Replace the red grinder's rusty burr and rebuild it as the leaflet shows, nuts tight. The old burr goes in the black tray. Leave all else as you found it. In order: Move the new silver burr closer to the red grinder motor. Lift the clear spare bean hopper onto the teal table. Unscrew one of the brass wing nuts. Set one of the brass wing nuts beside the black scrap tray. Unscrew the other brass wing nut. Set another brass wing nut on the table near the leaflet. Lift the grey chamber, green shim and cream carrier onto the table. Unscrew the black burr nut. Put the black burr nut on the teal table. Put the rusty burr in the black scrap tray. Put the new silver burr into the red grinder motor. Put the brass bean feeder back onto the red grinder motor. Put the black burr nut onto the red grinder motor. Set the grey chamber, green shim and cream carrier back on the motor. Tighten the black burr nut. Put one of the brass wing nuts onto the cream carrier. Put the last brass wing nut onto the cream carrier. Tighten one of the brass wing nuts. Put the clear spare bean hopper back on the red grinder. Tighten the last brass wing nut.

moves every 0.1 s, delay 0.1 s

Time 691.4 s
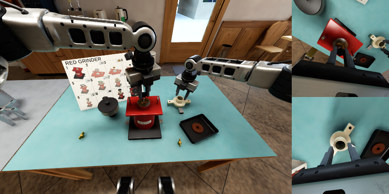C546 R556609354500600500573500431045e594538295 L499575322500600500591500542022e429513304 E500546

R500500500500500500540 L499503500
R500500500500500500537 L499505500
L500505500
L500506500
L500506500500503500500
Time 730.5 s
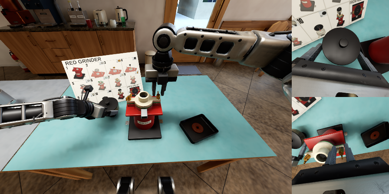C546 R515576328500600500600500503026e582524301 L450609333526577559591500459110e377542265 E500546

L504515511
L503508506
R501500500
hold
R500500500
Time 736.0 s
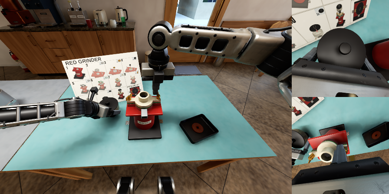C546 R513576328500600500600500503000e579523302 L452614337526577559591500459103e380545270 E500546

R521500497
R515500490
R507500483
R501500479e508496496
R497500480
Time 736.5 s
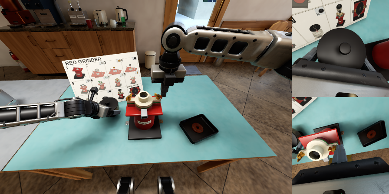C546 R520576323500600500600500503000e587524298 L451614337526577559591500459103e380545269 E500546

R490500485
R483500492
R479500498
R479500502
R485500510
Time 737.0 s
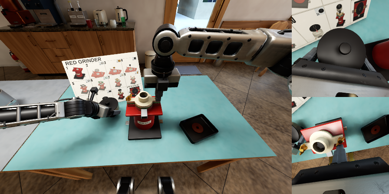C546 R512576318500600500600500503000e583523300 L451615337526577559591500459103e380545270 E500546

R492500518
R499500521
R503500520
R510500515
R517500508
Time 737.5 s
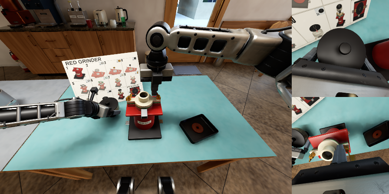C546 R511576327500600500600500503000e578524302 L451615337526577559591500459103e380545270 E500546

R521500502
R521500498
R515500490e516497493
R507500483e512495494
R502500479
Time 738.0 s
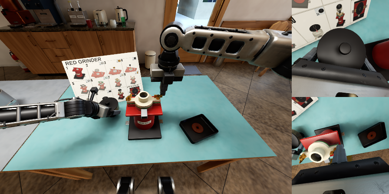C546 R520576325500600500600500503000e586524299 L451615337526577559591500459103e380545269 E500546

R499499479
R498491487
R499485496
R500489500
R500496500
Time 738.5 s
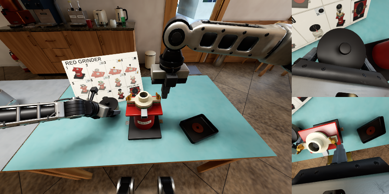C546 R519572318500600500600500503000e588521298 L451614337526577559591500459103e380545270 E500546

hold
hold
R495500505500496500530
R491500509500491500500
R489501510500489500500
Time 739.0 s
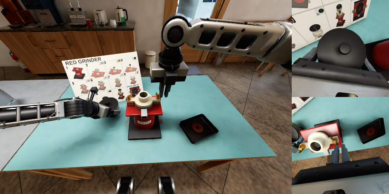C546 R518571320500600500600500507025e587521298 L451614337526577559591500459103e380545270 E500546

R490502509500490500500
R493507505
R498513502
R500515500
R500514500
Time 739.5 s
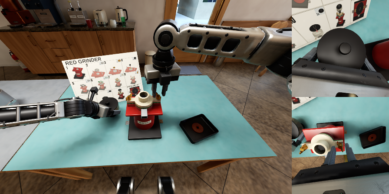C546 R515575323500600500598500518030e583523300 L451614337526577559591500459103e380545270 E500546

R500509500
hold
hold
hold
R500500500500499500470
hold
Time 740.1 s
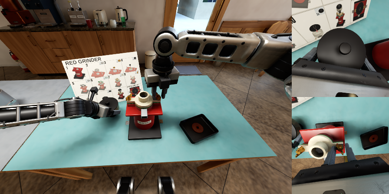C546 R515578323500600500598500518030e583525300 L451614337526577559591500459103e380545270 E500546

hold
hold
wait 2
R501500500500520500500
R501500500500539500500e499496500
R501500500500546500500
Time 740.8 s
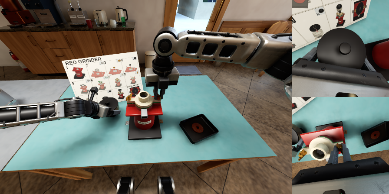C546 R515578323500600500600500499015e583525300 L451614337526577559591500459103e380545270 E500546

R501500500500547500500
R501500501500547500500e500494499
R501500501500547500500
R501500500500548500500
R501500500500546500500
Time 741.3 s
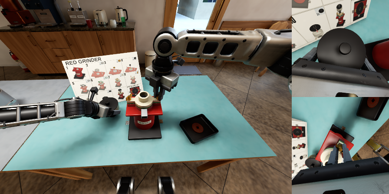C546 R515578323500600500566500425015e583523300 L451614337526577559591500459103e380545270 E500546

R501500500499530500500
R501500500499514500500
hold
hold
R501500500500505500515
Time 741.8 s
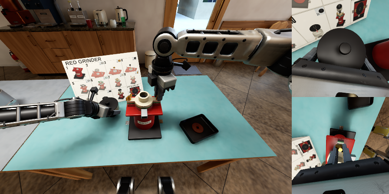C546 R515578323500600500540500408016e583522300 L451615337526577559591500459103e380545270 E500546

hold
hold
hold
hold
hold
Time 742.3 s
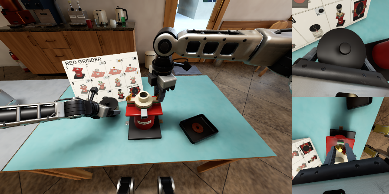C546 R515578323500600500536500407031e583522300 L451615337526577559591500459103e380545270 E500546

R500487500 L500487500
R501476500500499500500 L500472500
R505474499500492500500 L499457500e495480495
R511479498500486500500 L500449500e495479494
R521488496500483500500 L500445501e495480493
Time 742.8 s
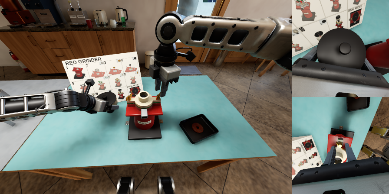C546 R516569323500600500543500410031e584519299 L451601337526577559591500459103e379540268 E500546

R529495494500482500500 L501445500e495480494
R532499494500482500500 L501445500e498482495
R533500494500482499500 L501446500e499484497
R533501494500483499500 L502446500e501484501
R533501494499483500500 L508448499e504481506
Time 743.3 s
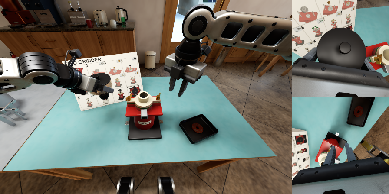C546 R532567319500600501571500429031e597519292 L452572337526577558591500459103e377530265 E500546

R533500494499482500500 L522457496
R533500494500482500500 L536468492
R533500494500483499500e523502478 L546481489
R532500493500483499500e520501478 L551493487
R528500494500484500500 L553499487
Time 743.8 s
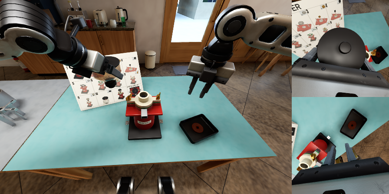C546 R550567316500600500590500456031e610522281 L468554333526577559591500459103e384520276 E500546

R523500496500487500500 L553500487
R514500498 L552499487
R505500499500498499500 L549501488
L536507491
L521512494e522498511
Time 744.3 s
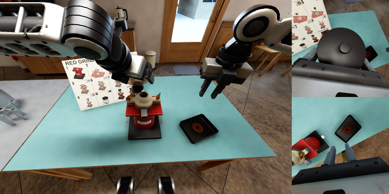C546 R558567314500600500596500470031e617524273 L496554325526577559591500459103e407513295 E500546

R499500500 L509509497e510500505
hold
hold
hold
L499501499501499500500
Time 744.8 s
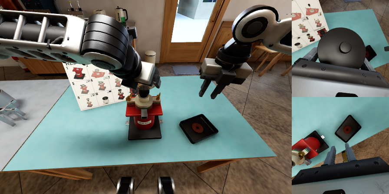C546 R558567314501600500595500470031e616524273 L500557324526577559591500459102e413514299 E500546

L499503499
L500505499500500500500
L500506499
L500507499
L500507500
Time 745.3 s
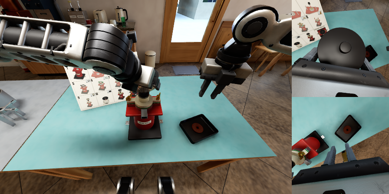C546 R558567314501600500595500470031e616524273 L499560324526576559592500460102e414515299 E500546

L500504500
hold
L500501500
hold
L500501500500500500514
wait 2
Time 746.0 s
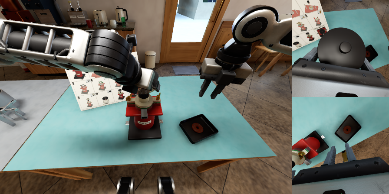C546 R558567314501600500595500470031e616524273 L500561324526576559592500460102e414516299 E500546

hold
hold
hold
L496490493
L493478484
L491465478
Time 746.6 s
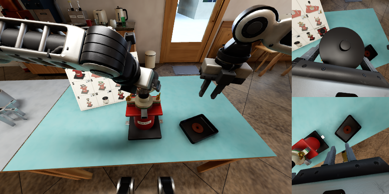C546 R558567314501600500595500470031e616524273 L498559322526576559592500460110e413515299 E500546

L488459477499500500500e490475485
L479466482496500502500
L468478488492500504500
L457494494488500505500
L449506498485500506500
